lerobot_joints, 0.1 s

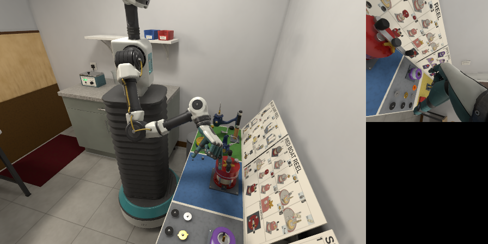R joints 8 30 109 -15 -96 14, 399 -493 231, -27 -49 -83, 87 -49 0, 71, tips 15 -12 123, 15 105 124, 6 43 74, -10 40 66, -21 39 59. Torso joints 425. Base. Camera 334 -1015 712, -6 86 -51, 100 8 2
{"j1.pos": 8.2, "j2.pos": 29.8, "j3.pos": 109.5, "j4.pos": -14.7, "j5.pos": -96.3, "j6.pos": 14.3, "grip.pos": 74, "thumb_x.pos": 15.3, "thumb_y.pos": -12.1, "thumb_z.pos": 123.0, "index_x.pos": 15.4, "index_y.pos": 105.5, "index_z.pos": 123.8, "middle_x.pos": 6.3, "middle_y.pos": 43.3, "middle_z.pos": 74.2, "ring_x.pos": -9.8, "ring_y.pos": 40.2, "ring_z.pos": 65.9, "little_x.pos": -21.3, "little_y.pos": 38.9, "little_z.pos": 59.4, "t1.pos": 425.3, "forward.pos": 0.0, "left.pos": 0.0, "turn_left.pos": 0.0}

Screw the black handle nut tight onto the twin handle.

{"j1.pos": 1.4, "j2.pos": 34.9, "j3.pos": 111.7, "j4.pos": -10.2, "j5.pos": -92.7, "j6.pos": 18.0, "grip.pos": 75, "thumb_x.pos": 15.3, "thumb_y.pos": -12.3, "thumb_z.pos": 123.3, "index_x.pos": 16.0, "index_y.pos": 105.6, "index_z.pos": 123.7, "middle_x.pos": 6.3, "middle_y.pos": 43.3, "middle_z.pos": 74.3, "ring_x.pos": -9.8, "ring_y.pos": 40.2, "ring_z.pos": 65.9, "little_x.pos": -21.1, "little_y.pos": 38.9, "little_z.pos": 59.5, "t1.pos": 425.3, "forward.pos": 0.0, "left.pos": 0.0, "turn_left.pos": 0.0}
